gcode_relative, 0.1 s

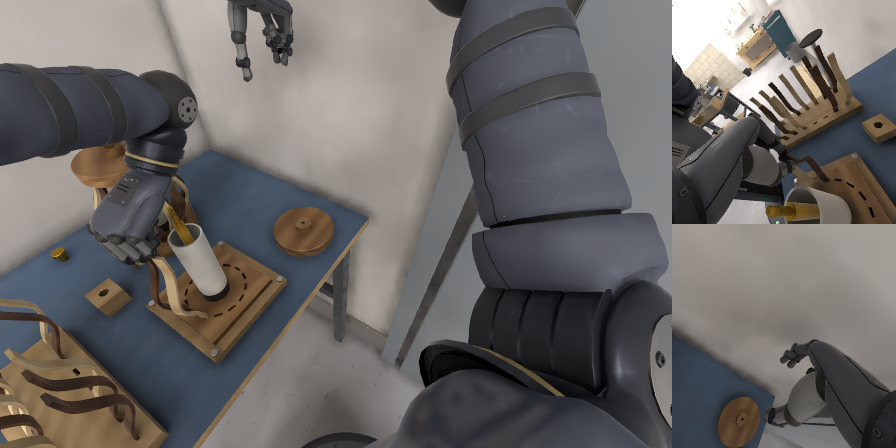R 625 -292 383, 0 0 -100, 34 -94 0, 72, tips 15 3 125, 24 90 126, 7 90 125, -10 40 66, -21 39 59. L 491 13 217, -4 8 -100, 43 -90 -9, 0, tips 16 -38 124, 17 -53 126, 6 -45 63, -10 -43 56, -22 -42 51. Base. Camera 112 -49 569, 53 -42 -73, -62 -79 0

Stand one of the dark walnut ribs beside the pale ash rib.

T2 M100 (thumb) 0.0 1.7 0.2
T2 M100 (index) -0.3 -1.8 0.2
